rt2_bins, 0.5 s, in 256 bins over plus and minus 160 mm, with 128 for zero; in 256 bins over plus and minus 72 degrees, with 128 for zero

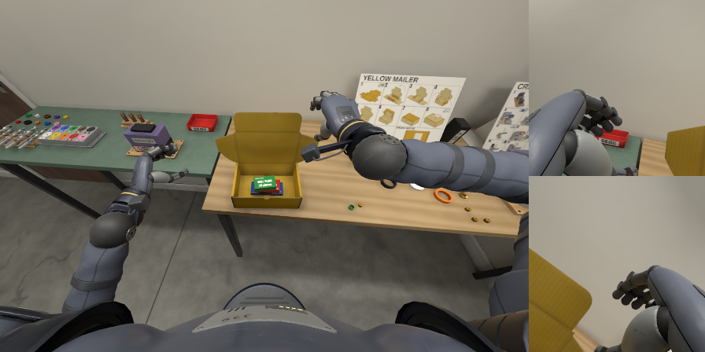R 526 -139 1168, 66 9 -74, 74 10 67, 62, tips 15 8 125, 21 85 125, 4 85 125, -12 86 122, -28 88 109. L 472 249 1073, 73 -49 -47, -68 -46 -57, 52, tips 15 -13 124, 21 -81 126, 4 -80 125, -12 -81 122, -27 -83 109. Base. Head 0 52. Camera 125 0 1448, 61 0 -79, 0 -100 0

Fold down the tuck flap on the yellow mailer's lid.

0 125 135 130 128 129 128 92 128 129 128 128 128 128 128 128 128 128 127 128 128 127 128 159 117 128 109 139 104 135 128 123 128 128 131 128 128 129 128 128 129 128 128 131 128 128 128 128 128 128
